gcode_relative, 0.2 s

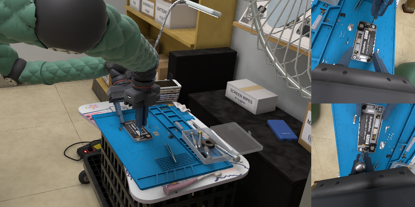R 754 -4 68, 0 0 -100, 78 63 0, 10. L 729 105 24, 22 -64 -74, -94 -34 1, 57. Base. Camera 645 -1005 618, 14 89 -43, 99 -12 6

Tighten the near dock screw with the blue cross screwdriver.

T1 G91 G1 X0.8 Y0.5 Z0.0 A-0.1 B0.0 C-5.9 S0.3
T2 G91 G1 X0.0 Y0.0 Z0.0 A0.0 B0.0 C0.0 S56.7
